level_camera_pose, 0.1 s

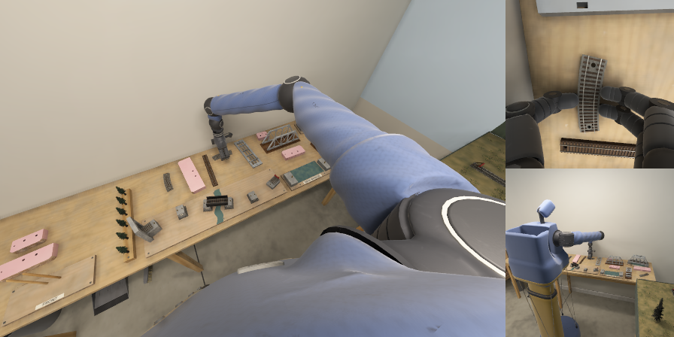R -202 838 757, -1 100 1, 45 1 -89, 30, tips 0 -28 158, 15 24 159, -15 25 160. Base. Head -21 52. Camera 837, 0 79 61, 100 0 0
R449709439499600501545501411030t500500500i500500500m500500500 B500500500 E500500

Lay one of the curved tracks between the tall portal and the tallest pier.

R449709439499600500545501411014t500502499i500498499m500498500
